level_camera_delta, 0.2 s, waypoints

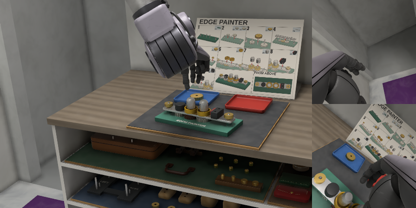R 82 447 1333, -1 100 0, 44 0 90, 50, tips 15 15 124, 23 80 126, 5 80 125, -11 40 65, -27 37 59. L -717 369 1670, 0 100 0, -11 0 -99, 96, tips 15 12 123, 26 -105 124, 5 -106 125, -16 -106 122, -40 -102 103. Base. Camera 599, -2 36 93, 100 7 0

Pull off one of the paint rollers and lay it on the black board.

R496510510500507499501t500499500i500500500m500499500r500500501l500500501 L500500500500500500500 B500500500
